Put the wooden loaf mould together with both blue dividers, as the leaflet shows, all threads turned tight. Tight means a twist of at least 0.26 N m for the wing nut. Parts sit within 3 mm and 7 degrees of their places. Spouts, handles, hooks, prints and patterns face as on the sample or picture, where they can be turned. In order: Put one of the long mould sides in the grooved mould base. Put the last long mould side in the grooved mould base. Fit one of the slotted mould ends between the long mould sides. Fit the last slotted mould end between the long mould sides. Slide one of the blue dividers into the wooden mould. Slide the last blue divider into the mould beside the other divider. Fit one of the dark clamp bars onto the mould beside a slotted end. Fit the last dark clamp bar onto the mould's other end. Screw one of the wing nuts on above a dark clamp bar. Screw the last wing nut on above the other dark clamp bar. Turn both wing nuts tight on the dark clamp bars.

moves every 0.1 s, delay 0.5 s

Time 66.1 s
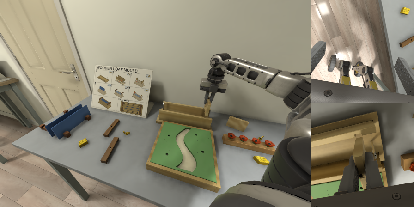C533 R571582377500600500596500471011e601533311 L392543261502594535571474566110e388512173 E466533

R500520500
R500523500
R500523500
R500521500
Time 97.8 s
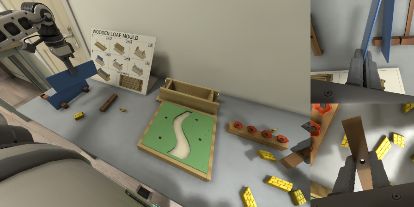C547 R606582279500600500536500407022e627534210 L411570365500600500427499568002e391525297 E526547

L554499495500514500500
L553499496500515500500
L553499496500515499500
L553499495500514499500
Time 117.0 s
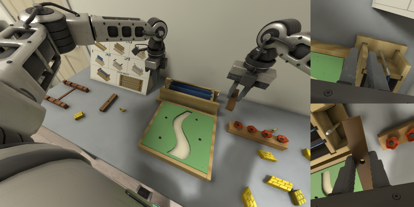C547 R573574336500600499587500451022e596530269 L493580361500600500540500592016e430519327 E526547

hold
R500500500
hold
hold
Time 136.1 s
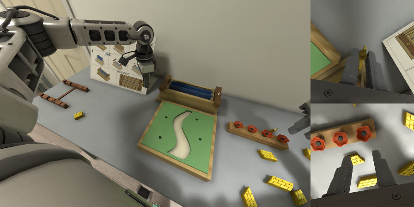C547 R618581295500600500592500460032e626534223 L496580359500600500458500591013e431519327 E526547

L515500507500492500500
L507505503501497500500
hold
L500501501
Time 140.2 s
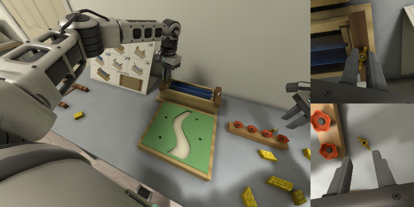C547 R629591312500600500511500599032e620536240 L515583371500600500429500571013e456521331 E526547

R500516500
R500513501
R500509500
hold
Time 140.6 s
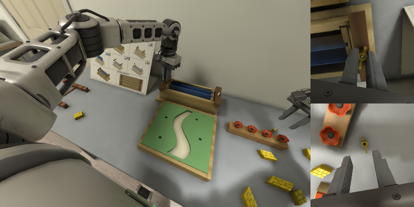C547 R629593312500600500479500598032e620536240 L515583371500600500429500571013e456521331 E526547

R501501500
hold
hold
R499506503500500500490
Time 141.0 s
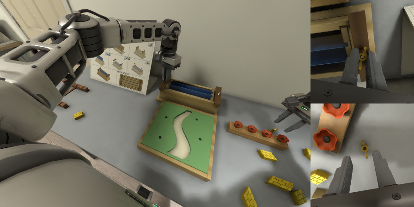C547 R629598312500600500479500598032e620538240 L515583371500600500429500571013e456521331 E526547

R499513504
R500518503
R500520502
R500517501
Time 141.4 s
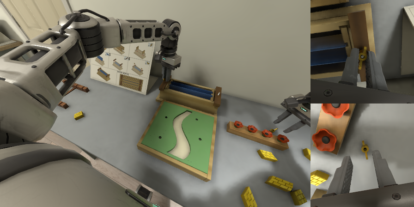C547 R629598312500600500479500598032e620538240 L515583371500600500429500571013e456521331 E526547

R500512500
hold
hold
R500500500500501500477
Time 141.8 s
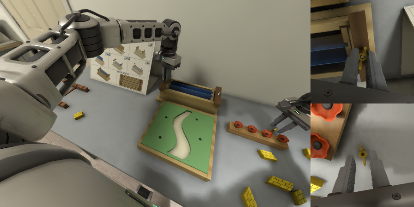C547 R629606313500600500479500598022e618541242 L515583371500600500430500571013e456521331 E526547

hold
hold
hold
hold
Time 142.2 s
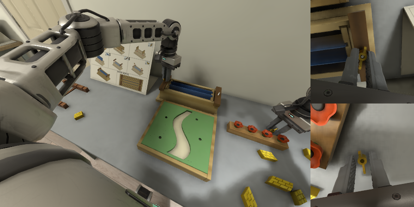C547 R629608313500600500479500598022e618543242 L515583371500600500429500571013e455521331 E526547

hold
R500494501
R500486501
R498473502500499500500
R494463504500498500500
R484461510500495500500
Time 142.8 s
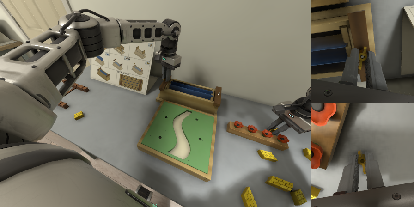C547 R629608313500600500480500598012e618543242 L515583371500600500429500571013e455521331 E526547

R473466517500491500500
R464475523499488500500
R458483526499487500500
R457486528500487500500
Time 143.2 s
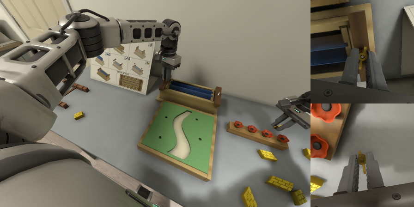C547 R627595314500600500478500597012e619538242 L515583371500600500429500571013e455521331 E526547

R457487528500487500500
R457487528500486501500
R457487528501486501500
R457487527501487500500
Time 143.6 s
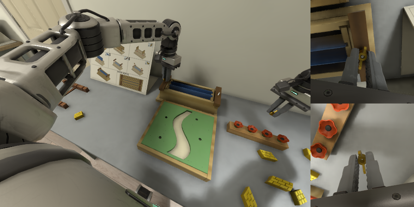C547 R613585323500600500463501593012e614533251 L515583371500600500429500571013e456521331 E526547

R458488526500487499500
R465490523500489500500
R473494518500491500500
R484499511500495500500
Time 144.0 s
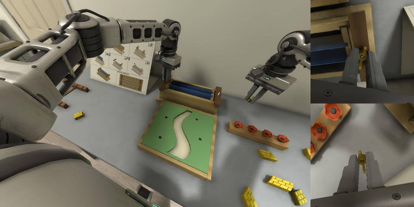C547 R594579335499600500444500583012e603530264 L515583371500600500429500571013e455521331 E526547

R493504505500498500500
hold
hold
hold
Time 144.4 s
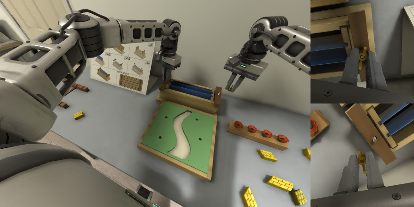C547 R577575345500600499430500571012e589527274 L515583371500600500429500571013e456521331 E526547

R501501500
R502502500501499500500
hold
R501501500500500500500
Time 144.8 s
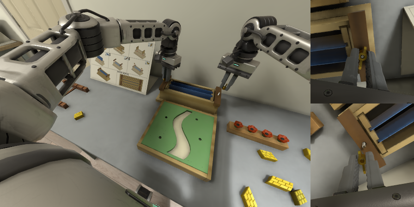C547 R576576346500600500429500571012e587527275 L515583371500600500429500571013e455521331 E526547

R500500500
hold
R499501500
R496503499500501500500
R492507498
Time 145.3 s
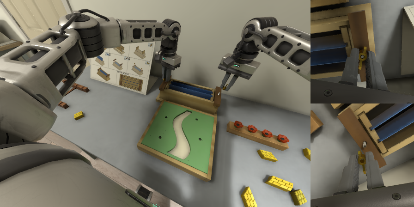C547 R577576346500600500429500570012e588528275 L515583371500600500429500571013e455521331 E526547

R493508498500501499500
R495509499
R497509500
R499508500
R500507500
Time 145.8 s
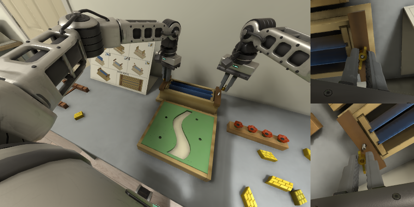C547 R574578345500600500430500571012e588528275 L515583371500600500429500571013e455521331 E526547

R500506500
R500504500
hold
hold
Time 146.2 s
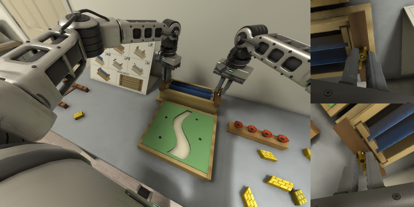C547 R573582345501600500430500571012e588530275 L515583371500600500429500571013e455521331 E526547

R500502500500517500500 L500501500500516499500
R500501500500535500500 L500501500500534499500
R500501500500545500500 L500501500500544500500
R500501500500551500500 L500500500500548500500e500499500
R500501500501554500500 L500500500500550500500
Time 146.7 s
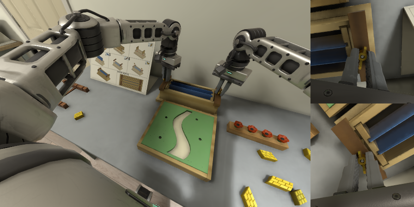C547 R573583345501600500430500571012e588531275 L515583371500600500429500571013e456521331 E526547

R500501500501554500500 L500500500500551500500
R500501500501554500500 L500500500500551500500
R500501500501554500500 L500500500500551500500
R500501500501554500500 L500500501500551500500
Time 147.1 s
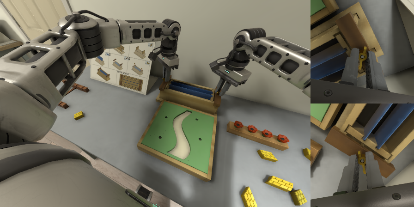C547 R573583345501600500486500599012e588531275 L515583371500600500484500599013e455522331 E526547

R500501500501554500500 L500500501500551499500
R500501500501554500500 L500500501500551499500
R500500500501554500500 L500500500500551500500
R500500500500555500500 L500500500501551500500
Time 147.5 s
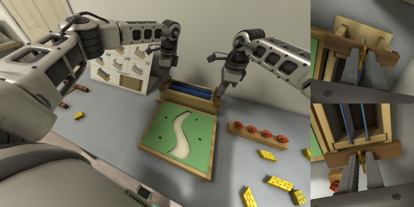C547 R573583345501600500564499577012e588532275 L515583371500600500558500582013e455523331 E526547

R500500500500555500500 L500500500501552499500e498497500
R500500500501554500500 L500500500500552500500
R500500500501554500500 L500500501500549500500
R500500500501554500500 L500500500500537499500
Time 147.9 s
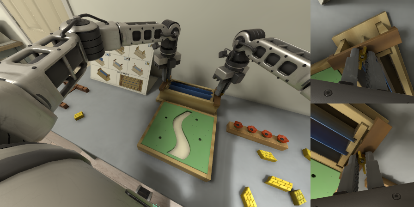C547 R573583345501600500599499516012e588533275 L515583371500600499596500527013e455524331 E526547

R499500500501554500500 L500500500500524500500
R499500501501554500500 L500500500500513500500
R499500501501554500500
R499500501501554500500
